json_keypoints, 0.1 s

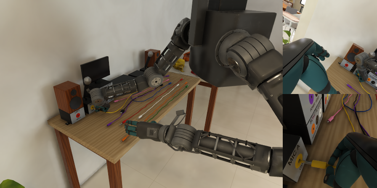R 564 -380 28, 43 -24 -87, -76 -62 -20, 0, tips 17 36 106, 19 53 108, 7 44 66, -10 42 59. L 348 100 247, 9 -89 -44, -99 -2 -15, 96, tips 15 12 123, 21 -106 124, 4 -106 125, -13 -107 122. Base. Camera 447 744 726, -14 -88 -46, -99 16 -1
{"right": {"points": [513.0, -351.3, 132.6, 571.8, -373.9, 29.9, 556.6, -386.3, 25.9], "thumb": [17.2, 36.3, 106.4], "index": [18.9, 53.0, 108.2], "middle": [6.9, 44.2, 65.8], "ring": [-10.1, 42.2, 58.6]}, "left": {"points": [337.6, 207.1, 299.9, 290.6, 99.0, 237.8, 405.2, 101.1, 255.7], "thumb": [15.1, 12.0, 123.1], "index": [21.1, -105.7, 124.2], "middle": [4.0, -106.2, 125.3], "ring": [-12.5, -106.9, 121.5]}, "base": [0.0, 0.0, 0.000]}

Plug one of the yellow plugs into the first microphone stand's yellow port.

{"right": {"points": [518.8, -358.2, 133.5, 577.9, -380.8, 31.0, 562.4, -393.5, 26.8], "thumb": [17.7, 40.0, 104.5], "index": [19.3, 49.8, 106.1], "middle": [6.8, 44.2, 65.3], "ring": [-10.1, 42.2, 58.7]}, "left": {"points": [337.7, 207.0, 299.9, 290.7, 98.8, 237.9, 405.3, 101.0, 255.7]}, "base": [0.0, -0.1, 0.001]}
